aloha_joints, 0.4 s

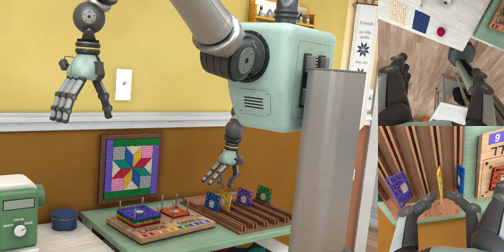R joints 29 57 -39 86 -79 -25 30, 470 -414 136, 4 5 -100, 32 95 6, 18, tips 0 -18 145, 23 102 129, 0 17 146, -23 103 129. L joints 11 124 -7 130 -71 29 -141, 341 444 485, 0 0 -100, 0 -100 0, 126, tips 0 76 145, 23 -74 147, 0 -74 147, -23 -74 147. Torso joints 930. Base. Camera -561 1167 635, 61 -78 -14, -77 -63 8
[0.198, 2.168, -0.127, 2.261, -1.244, 0.505, -2.467, 1.00, 0.000, 0.076, 0.145, 0.023, -0.074, 0.147, 0.000, -0.074, 0.147, -0.023, -0.074, 0.147, 0.503, 0.999, -0.684, 1.506, -1.376, -0.443, 0.526, 0.14, 0.000, -0.018, 0.145, 0.023, 0.102, 0.129, 0.000, 0.017, 0.146, -0.023, 0.103, 0.129, 0.930, 0.000, 0.000, 0.000]

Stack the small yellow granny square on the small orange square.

[0.200, 2.168, -0.129, 2.262, -1.244, 0.505, -2.466, 1.00, 0.000, 0.076, 0.145, 0.023, -0.074, 0.147, 0.000, -0.074, 0.147, -0.023, -0.074, 0.147, 0.577, 1.000, -0.806, 1.469, -1.349, -0.419, 0.496, 0.15, 0.000, -0.020, 0.145, 0.023, 0.102, 0.130, 0.000, 0.017, 0.146, -0.023, 0.102, 0.130, 0.930, 0.000, 0.000, 0.000]
